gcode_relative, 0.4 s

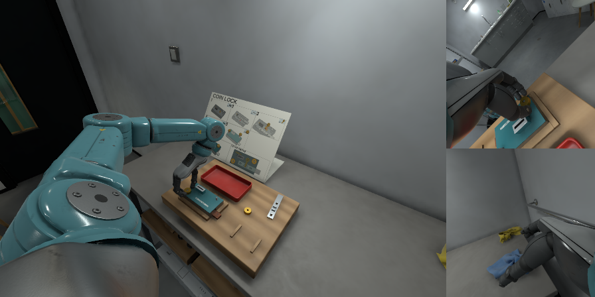R 425 -270 226, 36 77 -53, 92 -38 6, 96, tips 15 -12 123, 21 106 124, 4 106 125. L 301 531 87, 0 -1 -100, 99 16 0, 24, tips 16 -28 124, 24 -66 125, 6 -67 125. Base. Head 55 34. Camera 125 72 569, 48 68 -55, 82 -58 0

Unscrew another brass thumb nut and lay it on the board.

T2 G91 G1 X-0.6 Y-0.8 Z0.1 A0.0 B0.0 C0.5 S16.8
T2 M100 (thumb) -0.4 -5.9 -1.2
T2 M100 (index) -1.0 4.6 -1.0
T2 M100 (middle) 0.9 3.8 -1.1
